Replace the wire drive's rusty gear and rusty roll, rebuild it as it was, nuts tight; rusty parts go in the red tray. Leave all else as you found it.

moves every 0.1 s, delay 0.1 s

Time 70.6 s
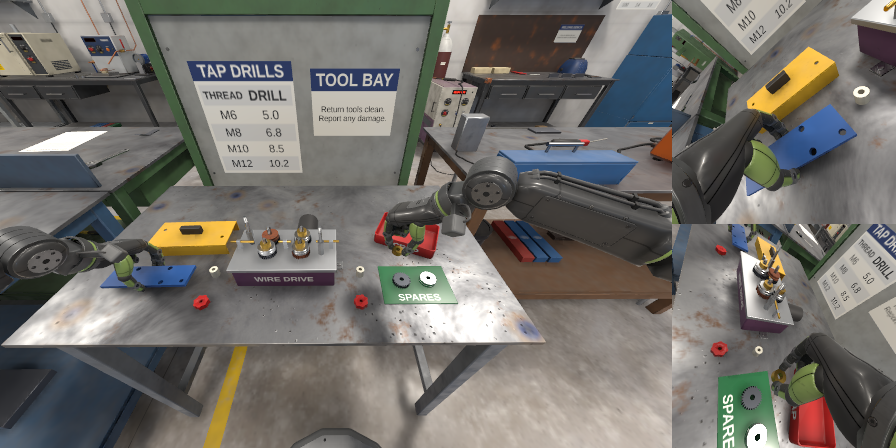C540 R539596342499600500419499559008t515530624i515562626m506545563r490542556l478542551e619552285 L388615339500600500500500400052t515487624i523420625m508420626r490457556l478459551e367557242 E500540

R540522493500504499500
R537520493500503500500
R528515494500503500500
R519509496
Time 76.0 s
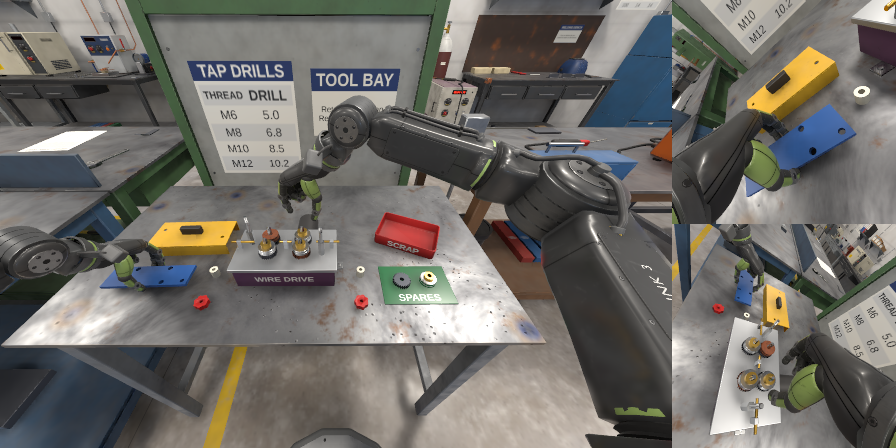C540 R480577354500600500409500541029t515516625i515577625m507544574r490540566l479539559e573542313 L389615339500600500500500400052t515487624i524420625m506420626r490457556l478459551e367557242 E500540

R456505507501496501500 Lt500470493m500516496
R464511505501497501500
R480515503501498500500
R495515501501499500500
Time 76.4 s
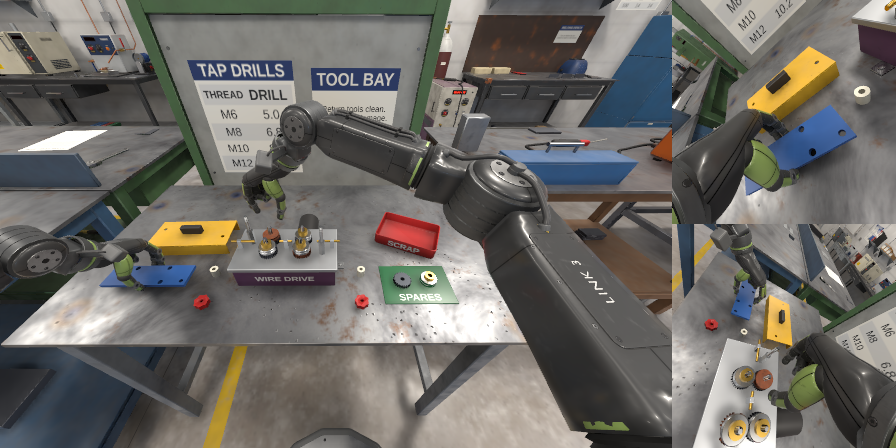C540 R462580357500600500406500535029t515516625i515577625m507544574r490540566l479539559e553543315 L389614339500600500500500400052t513487624i524420625m506420626r490457556l478459551e368557242 E500540

R501509500
R502502499
hold
Lt503470493
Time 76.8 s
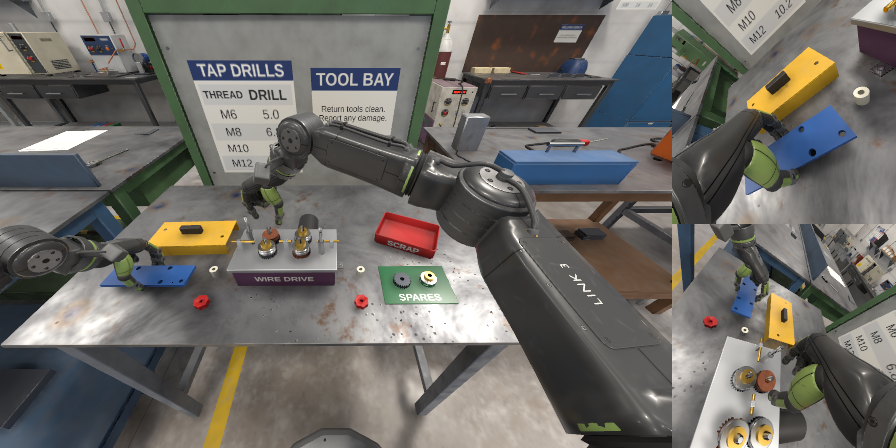C540 R461584357500600500406500535029t515516625i515577625m507544574r490540566l479539559e551546315 L389614339500600500500500400052t513487624i524420625m506420626r490457556l478459551e367557242 E500540

R501500499
R501506499
R501513499
R502518498
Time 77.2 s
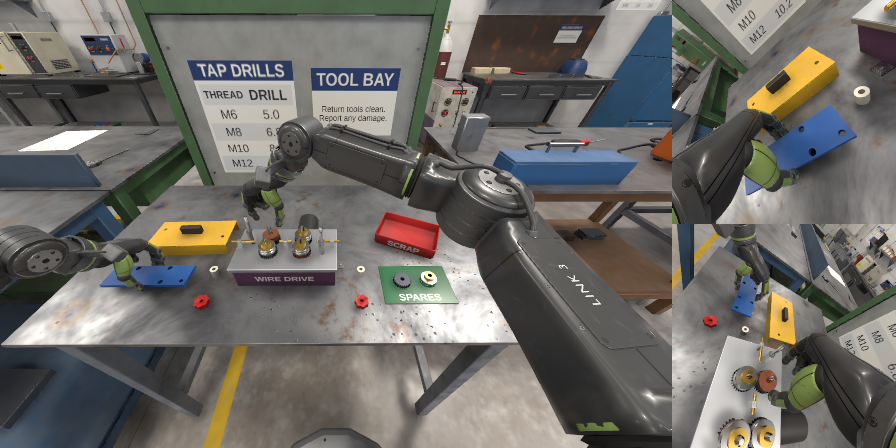C540 R461586357500600500406500535029t515516625i515577625m507544574r490540566l479539559e551546315 L389614339500600500500500400052t514487624i524420625m506420626r490457556l478459551e368557242 E500540

R502519498t500507500i500495500
R501518499e501508500
R500514499t500507500i500495500e498504500
R501507499t500506500i500495500 Lt504470493
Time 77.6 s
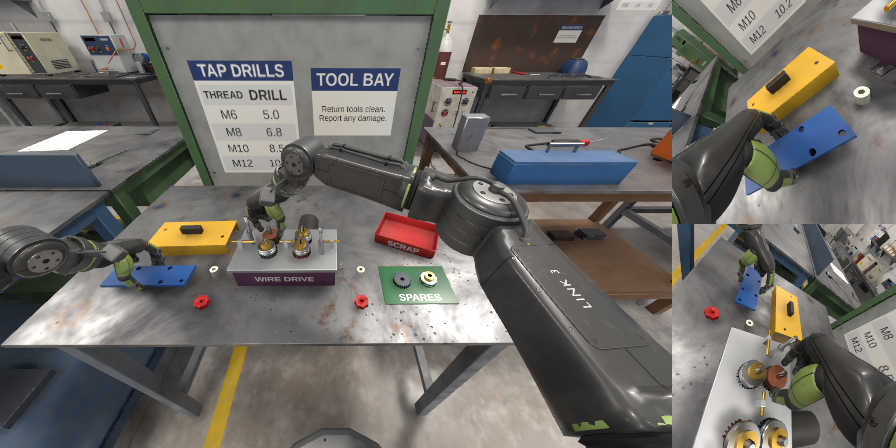C540 R461595357500600500406500535022t515522625i515573625m507544574r490540566l479539559e552551316 L389615339500600500500500400052t514487624i524420625m506420626r490457556l478459551e368557242 E500540

Rt500502499i500499500
Rt500508498i501492499m500500499r500500499l500501499
Rt501516496i502484496m500500497r500500497l501500498
Rt502520495i503479495l501500497
Rm500500497r500500497l501500497
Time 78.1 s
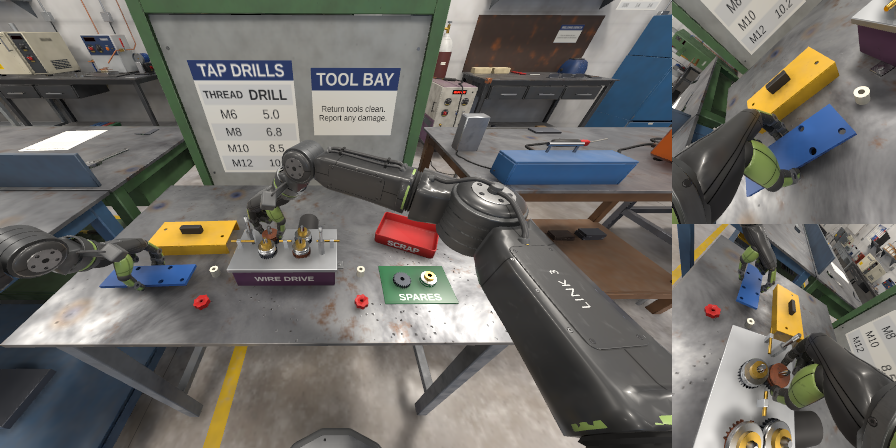C540 R461596357500600500406500535019t515523624i515572625m507544573r490540565l479539558e552551316 L389614339500600500500500400052t515487624i524420625m506420626r490457556l478459551e368557242 E500540

Rt502520495i502480495m500500497r500500497
Rm500500497r500500497l501500498
R501498498m500500497r500500497l500500498
hold
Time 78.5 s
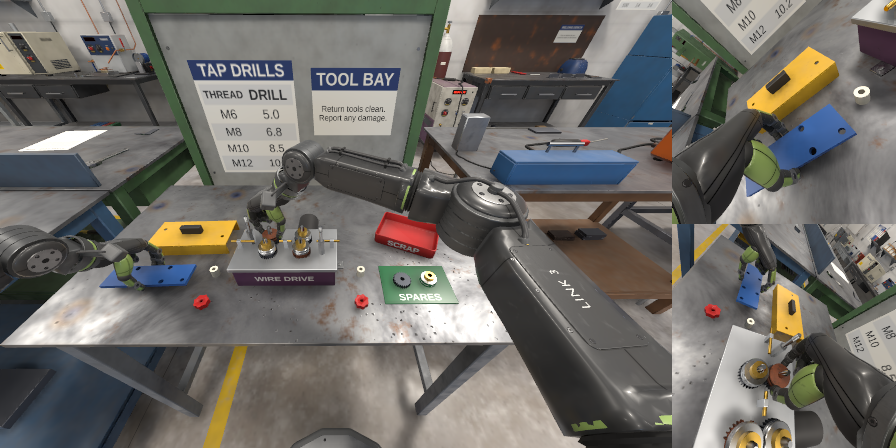C540 R461596357500600500406500535019t515523624i515571625m507544569r490540561l479539555e552551316 L389614339500600500500500400052t515487624i524420625m506420626r490457556l478459551e368557242 E500540

Rt502521494m500500497r500501497l500500498
hold
Rm500500497l500501498
hold
R501495498m500501498r500501499
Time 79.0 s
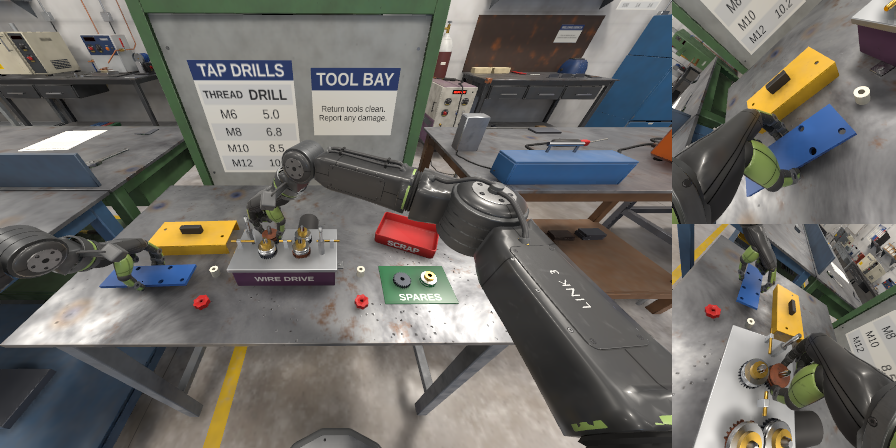C540 R461596357500600500406500535019t515524624i515572625m507544565r490540558l479539552e552551316 L389614339500600500500500400052t515487624i524420625m506420626r490457556l478459551e368557242 E500540

R501488498
R501480498t501520495m500501499l500501499
R501474498r499501499
R501471498
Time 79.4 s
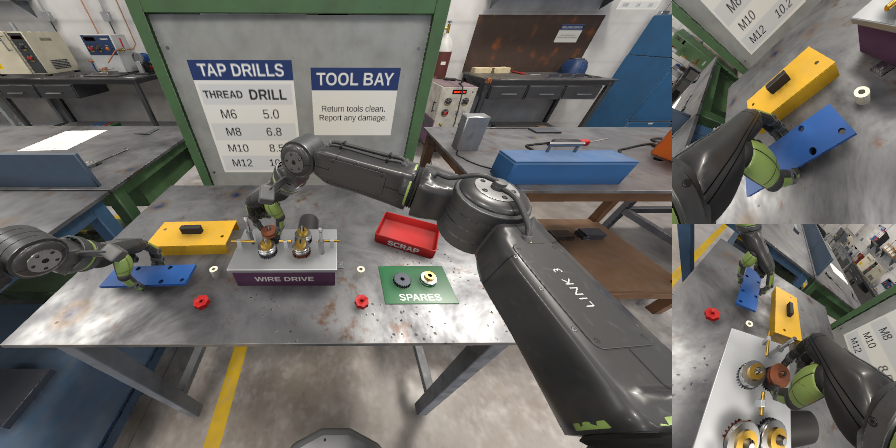C540 R461592357500600500406500535019t515524624i514572625m507545563r490541557l478540551e552549315 L389614339500600500500500400052t515487624i524420625m506420626r490457556l478459551e368557242 E500540

R502471499
R509474501
R522478505
R535485509500501500500e523495500
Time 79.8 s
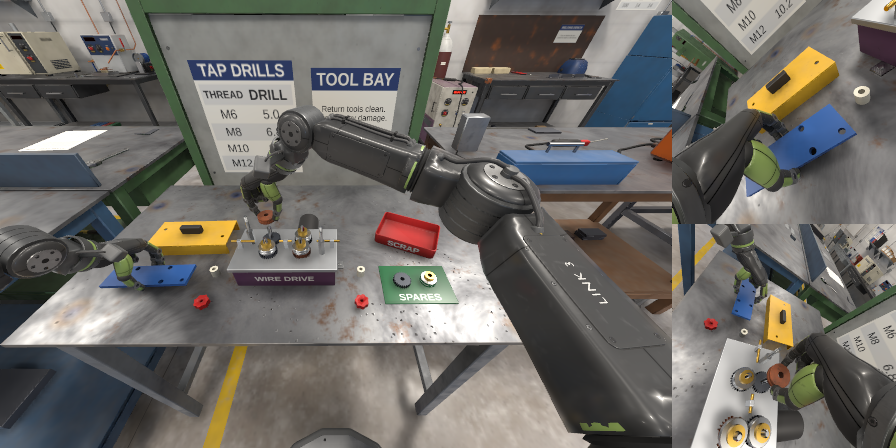C540 R463580357500600500406500535019t515524624i514572625m507545563r490542556l478541551e552544315 L389614339500600500500500400052t515487624i524420625m506420626r490457556l478459551e368557242 E500540

R545493511500502501500e532497500
R549498513
R550499513500501500500
R548499512500502500500
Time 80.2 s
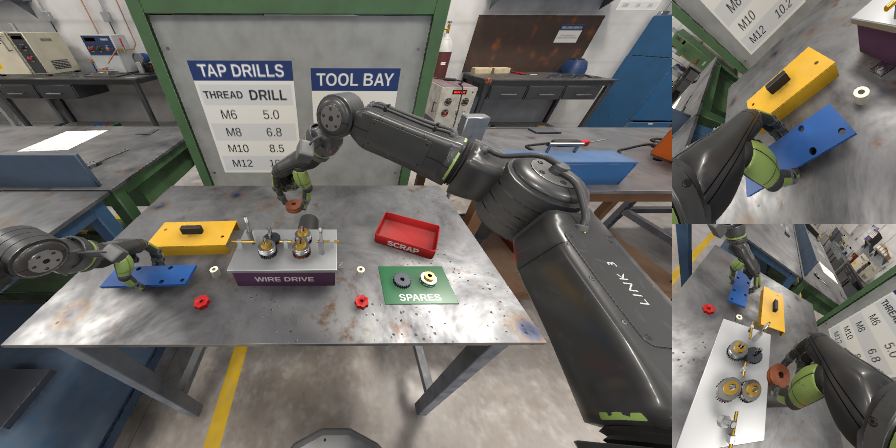C540 R480577362499600501407499537019t515524624i514572625m507545563r490542556l478541551e566543314 L389615339500600500500500400052t515487624i524420625m506420626r490457556l478459551e367557242 E500540

R548499512
R548502513500502499500e527503493
R548507513 Lt501470493
R546514512499501500500
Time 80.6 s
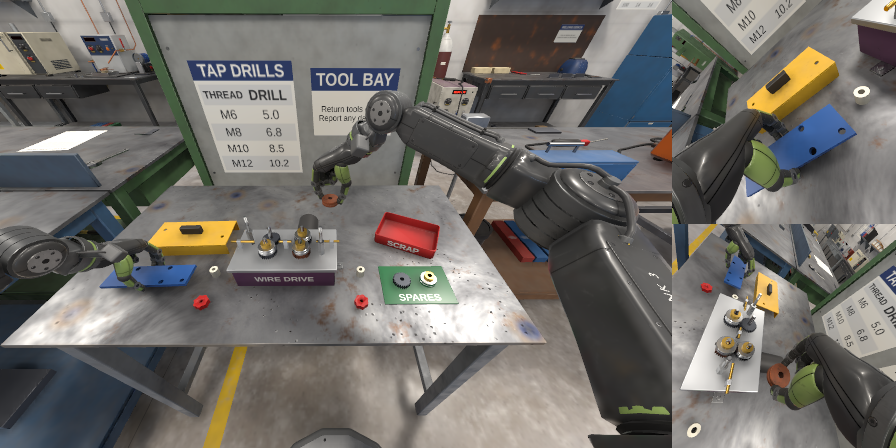C540 R501577368500600501408499539019t515524624i514572625m507545563r490542556l478541551e580546312 L389615339500600500500500400052t515487624i524420625m506420626r490457556l478459551e367557242 E500540

R544521511499502500500
R542524511
R541525511501501500500
R541525511501501500500e516513493
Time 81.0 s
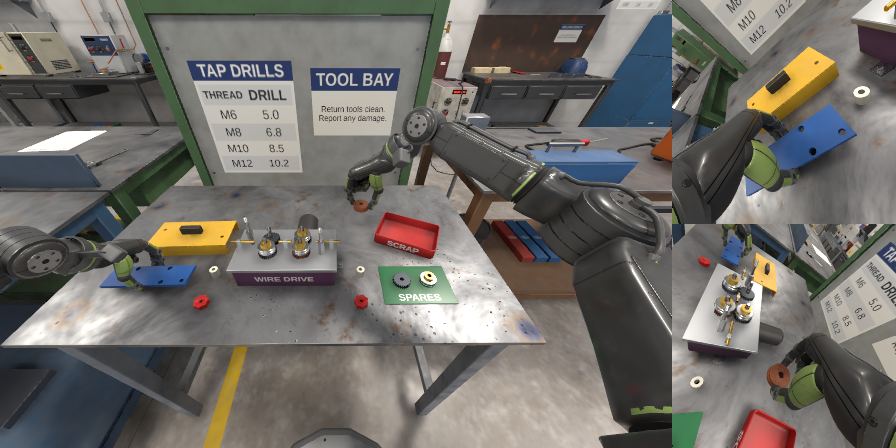C540 R520586374500600500409500541019t515524624i514572625m507545563r490542556l478541551e590552308 L388615339500600500500500400052t515487624i524420625m506420626r490457556l478459551e367557242 E500540

R541526510500502500500e514510494
R540525510
R538524510500501500500
R531519508
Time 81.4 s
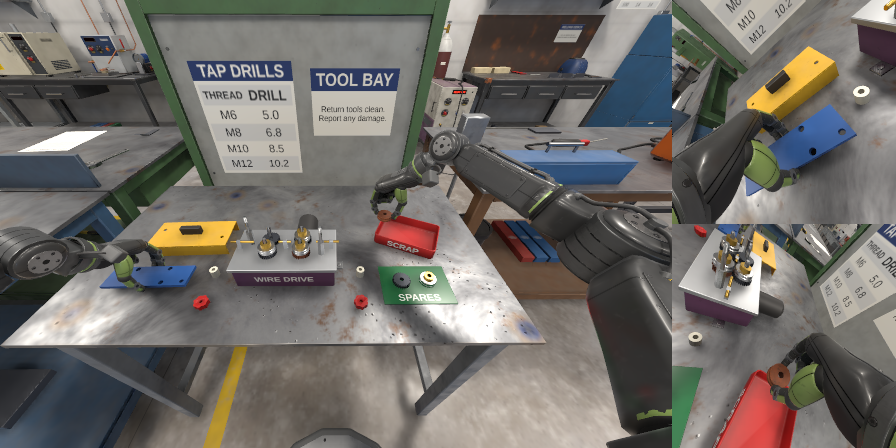C540 R538598379500600500410500543019t515524624i514572625m507545563r490542556l478541551e596558305 L388615339500600500500500400052t515487624i524420625m506420626r490457556l478459551e367557242 E500540

R522513505500501500500
R513506502
R506502500
hold
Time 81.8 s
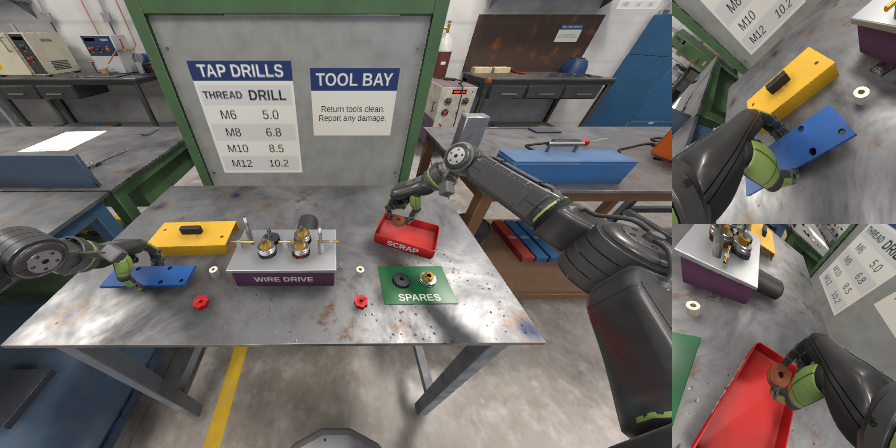C540 R548605381499600500410500544019t515524624i514572625m507545563r490542556l478541551e598562304 L388615339500600500500500400052t515487624i524420625m506420626r490457556l478459551e367557242 E500540

hold
R501505500
R501512501
R501516501
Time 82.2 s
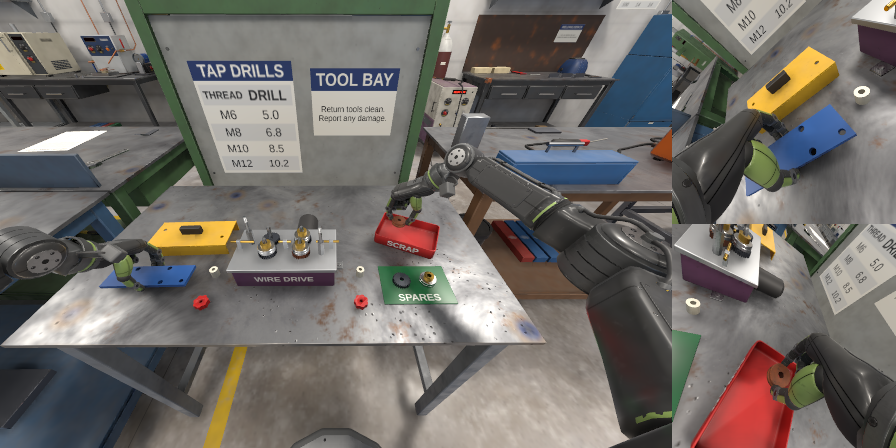C540 R548606382500600500410500544019t515524624i514572625m507545563r490542556l478541551e598562304 L388615339500600500500500400052t515487624i524420625m506420626r490457556l478459551e367557242 E500540

R500517500501500500500
R500516499
R501512499t500515496i502484496r500501500
R501506499t500505499i501495499
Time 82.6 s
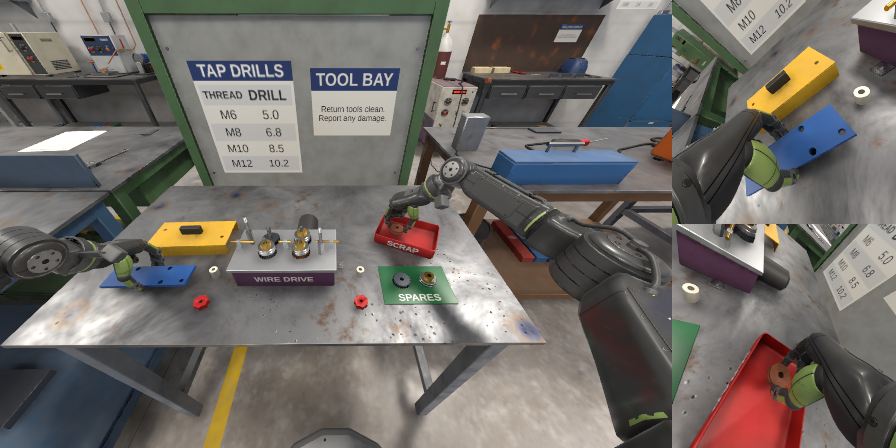C540 R548614382500600500410500544019t515524624i514572625m507545563r490542556l478541551e597566304 L388615339500600500500500400052t515487624i524420625m506420626r490457556l478459551e367557242 E500540

Rt500499500i500501500r500499500
Rt500497500i500503500r500499500
Rt500495500i500505500
Rt500493500i500506500m500499505r500500503l500500503
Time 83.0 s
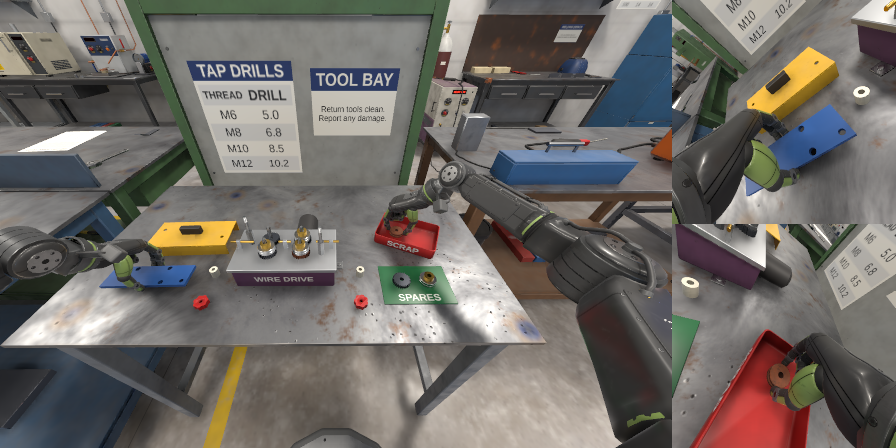C540 R548616382500600500410500544023t515522624i514574625m507545563r490542556l478541551e597567304 L388615339500600500500500400052t515487624i524420625m506420626r490457556l478459551e367557242 E500540

Rt500495500i500503500m500499506r500499504l500499503
Rm500500506r500499508l501498506
Rm500500506l500500504
Rm500500505l500500503
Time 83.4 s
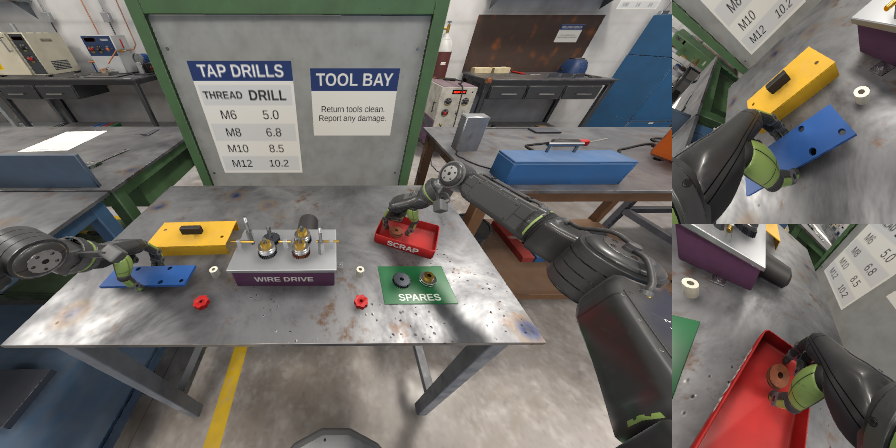C540 R548616382500600500410500544030t515516624i514578625m507544568r490541561l478540554e597567304 L388615339500600500500500400052t515487624i524420625m506420626r490457556l478459551e367557242 E500540

Rr500500502l500500502
Rm500500502
Rr500500501
Rl501500501
R501494499
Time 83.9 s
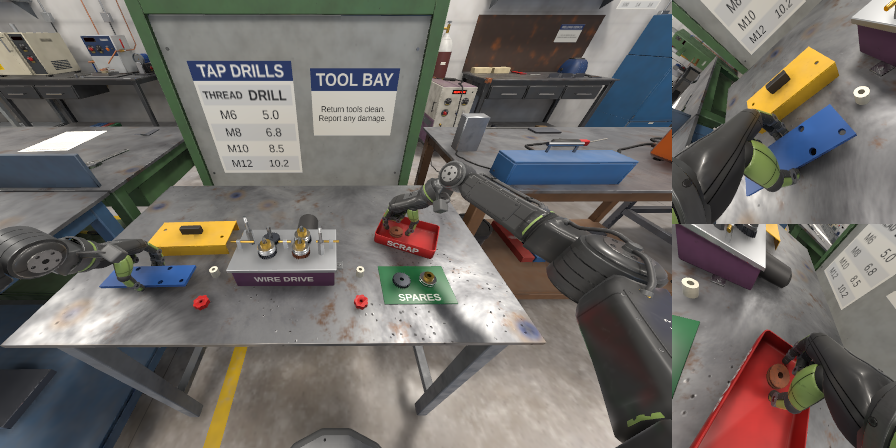C540 R548616382500600500410500544030t515516624i514578625m507544574r490540566l478540558e597567304 L388615339500600500500500400052t515487624i524420625m506420626r490457556l478459551e367557242 E500540

R501489499
R501482499e500490502
R501479497l500499501e503488499
R504480486500499500500e513489493
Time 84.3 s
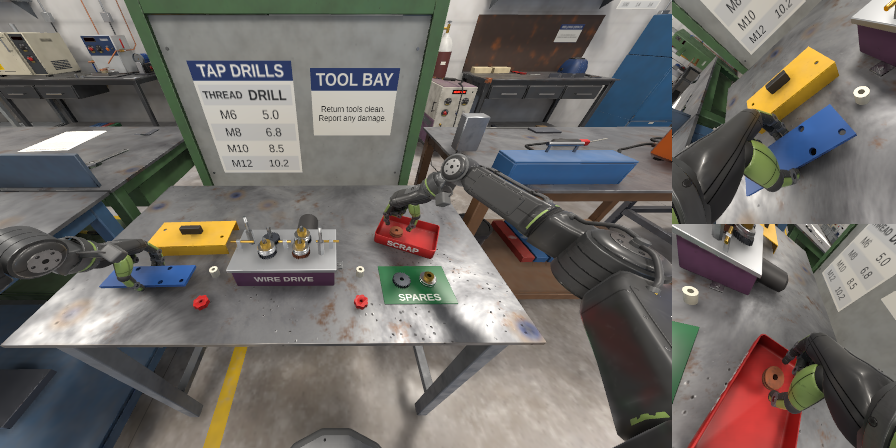C540 R548610382500600500410500544030t515516624i514578625m507544574r490540566l479540559e597565304 L388615339500600500500500400052t515487624i524420625m506420626r490457556l478459551e367557242 E500540

R507483473500498500500
R511490460500497500500
R513498451500497500500 Lt503470493
R514502447499497500500
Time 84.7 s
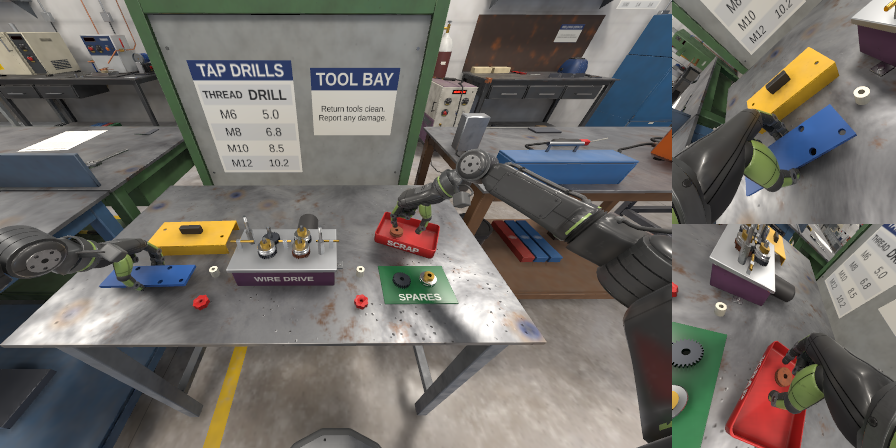C540 R552605369500600501409500541030t515516624i514578625m507544574r490540566l479539560e607562297 L388614339500600500500500400052t515487624i524420625m506420626r490457556l478459551e367557242 E500540

R513502448499496500500
R512502450499496500500e528499464
R511502454499497501500e523496467
R509501464499498501500
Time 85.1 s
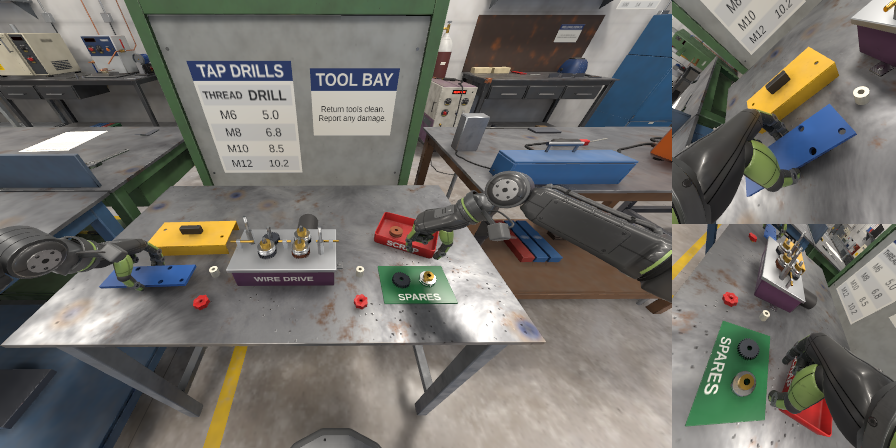C540 R557606347500600501407500536030t515516624i514578625m507544574r490540566l479539560e621562281 L388615339500600500500500400052t515487624i524420625m506420626r490457556l478459551e367557242 E500540

R506501476500498500500
R503500488i501500500
hold
R501499500
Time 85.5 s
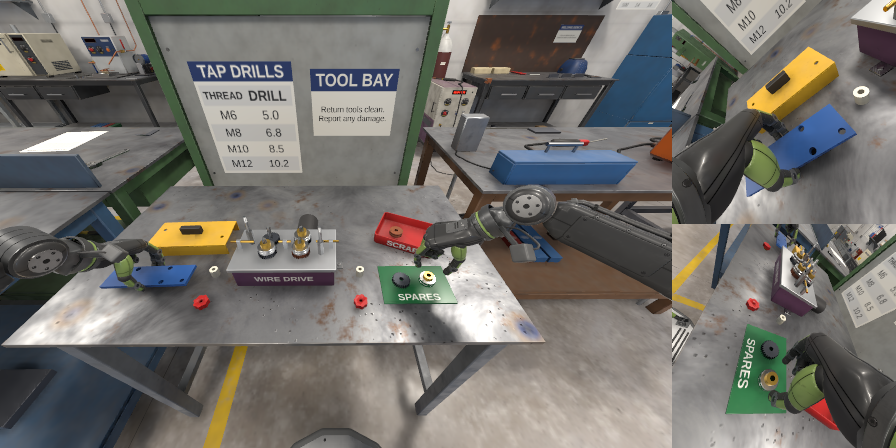C540 R558607339500600501406500534030t515516624i515578625m507544574r490540566l479539560e627562273 L388615339500600500500500400052t515487624i524420625m506420626r490457556l478459551e367557243 E500540

hold
hold
hold
R501505499
R501511499
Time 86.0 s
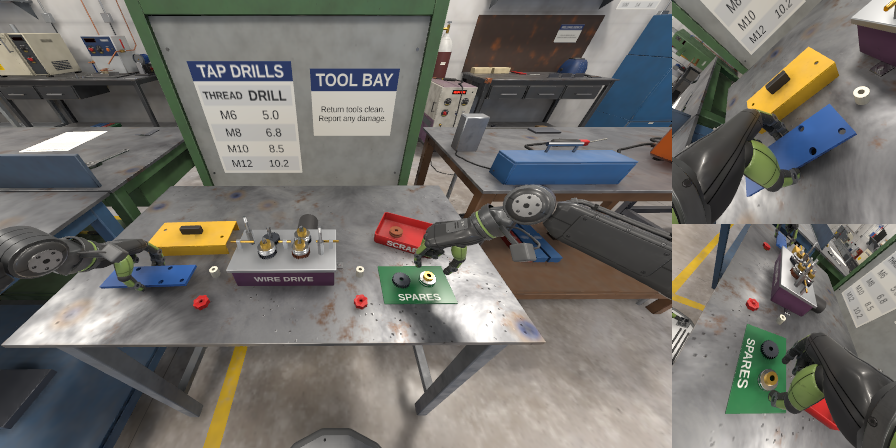C540 R558607339500600500406500534030t515516624i515578625m507544574r490540566l479539560e627562273 L388615339500600500500500400052t515487624i524420625m506420626r490457556l478459551e367557243 E500540

R501516499
R500518499t500505500i500495500
R500515499
R501512499t500505500i500495500
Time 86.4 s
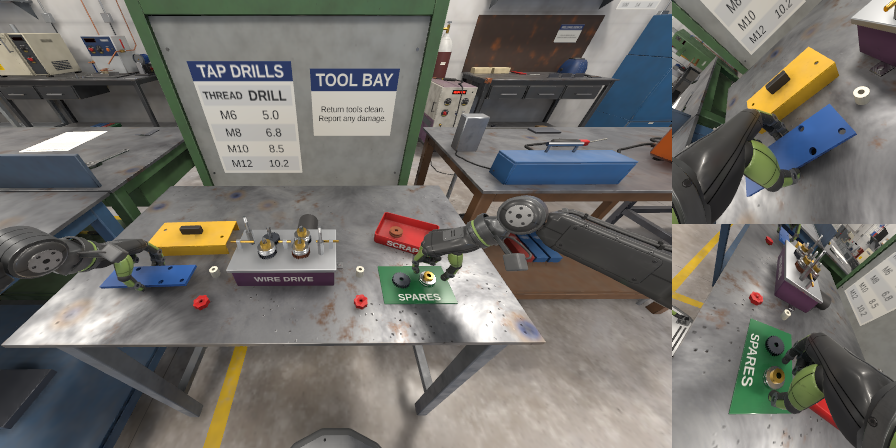C540 R558613339500600500406500534029t515516624i515577625m507544574r490540566l479539560e626564272 L388615339500600500500500400052t515487624i524420625m506420626r490457556l478459551e367557243 E500540

R501506499500500500500t500504500i500495500
Rt500504500i499500500
Rt500500499i500499500
Rt501509498i501490498m500500499r500500499l500501499
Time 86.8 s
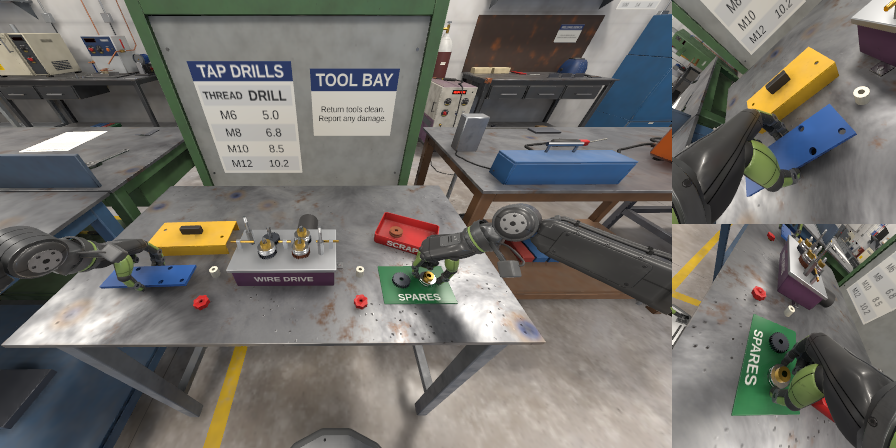C540 R558617339500600500406500534023t515521624i515574626m507544574r490540566l479539560e626565272 L388615339500600500500500400052t515487624i524420625m506420626r490457556l478459551e367557243 E500540

Rt502518496i503479495m500500497r500500497l501500497
Rt502525493i503474492
Rm500500497r500500497l501501497
R501496499t502523494i503478494m500500497r500500497l501501497
R501492499t501514497i503486497m500500497
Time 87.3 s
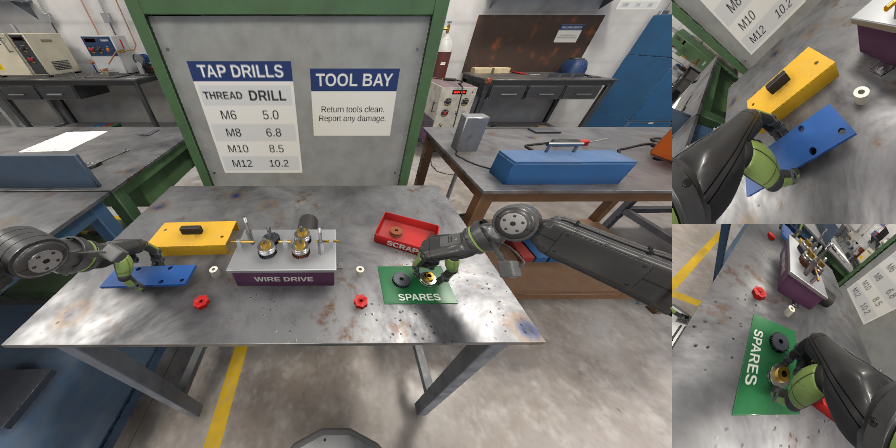C540 R558617339500600500406500534020t515522624i514571625m507544570r490540562l479540556e626565272 L388615339500600500500500400052t515487624i524420625m506420626r490457556l478459551e367557243 E500540

R500487499t501511498i502489498m500500497r500500497l500500498
R499483499m500500497l500500498
R491476501t501513497i501487497m500500497r500501497l500500498
R481471503t501516496i502484496m500500497l500501498
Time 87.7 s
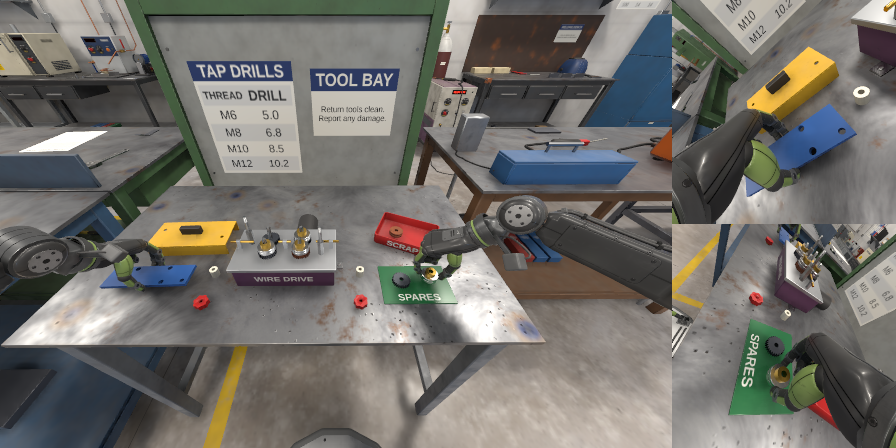C540 R558611339500600500406500535021t515522624i515571625m507544567r490540559l479540553e626564272 L388615339500600500500500400052t515487624i524420625m506420626r490457556l478459551e367557243 E500540

R469470505t501519496i502482496m500500497r500501498e488490522 Lt501470493
R460471506t502521495i503479494m500501498l500501499e482490529
R456472507t502523494i503477493r500501499l500501499e478488532
R455472507t502525493i504474492m500501499
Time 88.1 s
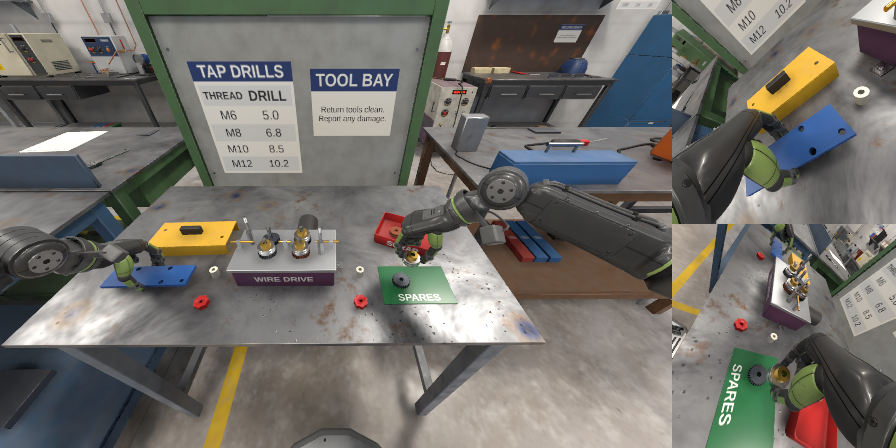C540 R543598342500600500406500534020t515523624i515571625m507545563r490541557l478541552e621560282 L388615339500600500500500400052t515487624i524420625m506420626r490457556l478459551e367557243 E500540

R456472507r499501499
R457472506500500501500i504475492r499501499
R457472507
R457473507
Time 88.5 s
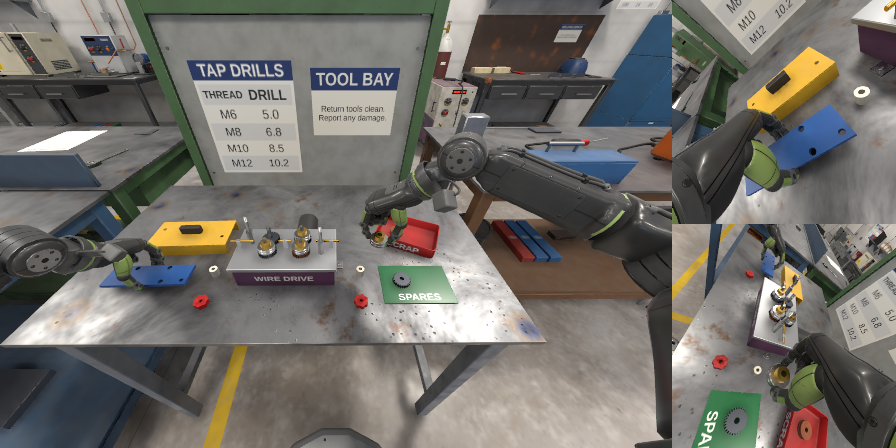C540 R523586345500600500406500534020t515522624i515571625m507545563r490542556l478542551e609554296 L388614339500600500500500400052t515487624i524420625m506420626r490457556l478459551e367557242 E500540

R455476507e462481524
R453480507
R452487508
R451493508
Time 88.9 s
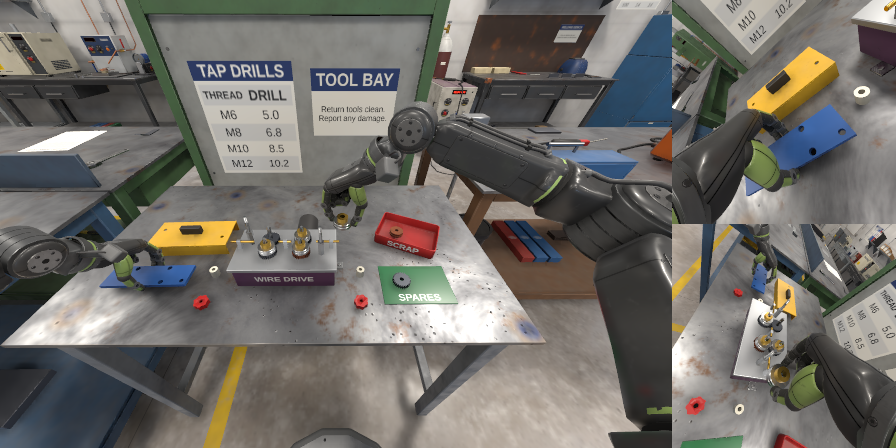C540 R502578349500600499406500534020t515522624i515570625m507545562r490543556l478542551e593547306 L388615339500600500500500400052t515487624i524420625m506420626r490457556l478459551e367557242 E500540

R450497508
R450498508e451493512
R450498508e450492508
R451499508
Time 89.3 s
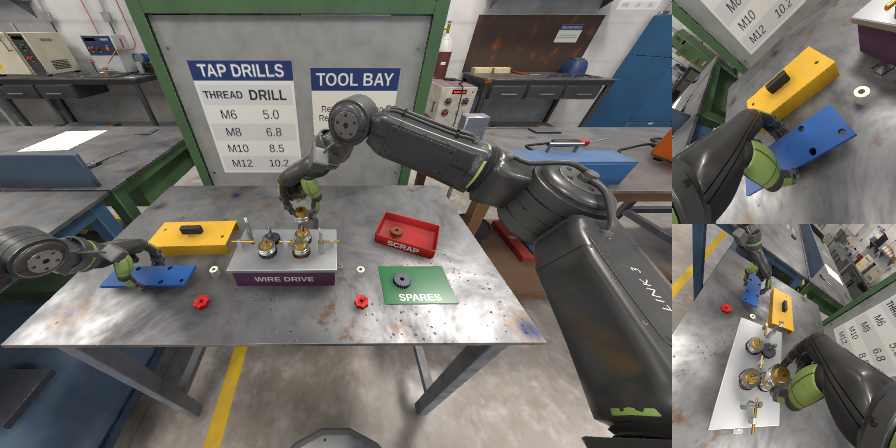C540 R480577353500600499406501534020t515522624i515570625m507545562r490543556l478542551e572544313 L389615339500600500500500400052t515487624i524420625m506420626r490457556l478459551e367557242 E500540

R456506507
R464514506
R481518504
R496516501
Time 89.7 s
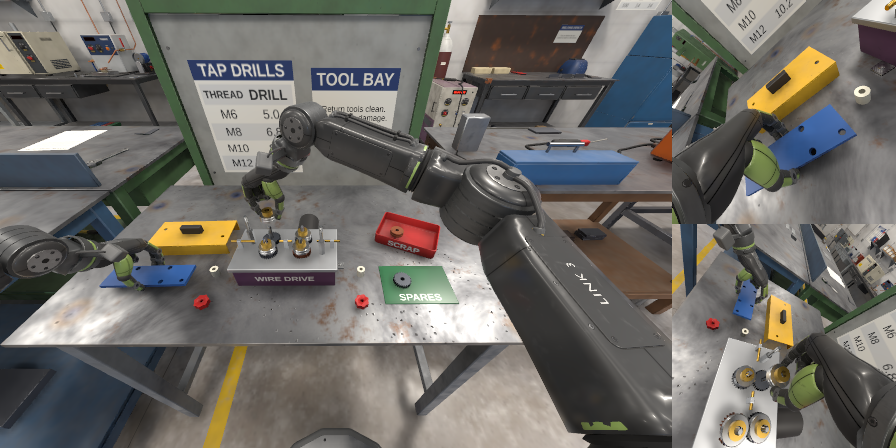C540 R462581357500600500406501534020t515522624i515570625m507545562r490543556l478542551e552545315 L389614339500600500500500400052t515487624i524420625m506420626r490457556l478459551e368557242 E500540

R502509499
hold
hold
R501499499
